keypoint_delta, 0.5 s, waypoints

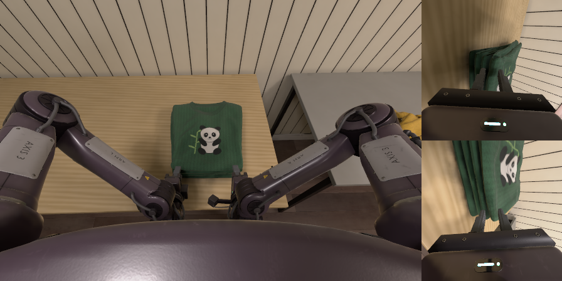R 90 611 242, -2 53 85, -1 -85 53, 28. L -118 612 238, -1 52 85, -1 -85 52, 28. Base. Head 0 58. Camera 707, 0 85 53, 100 0 0

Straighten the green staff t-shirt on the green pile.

R500496479500502497500503498 L500495479499505498499504497 B500500500 E499500
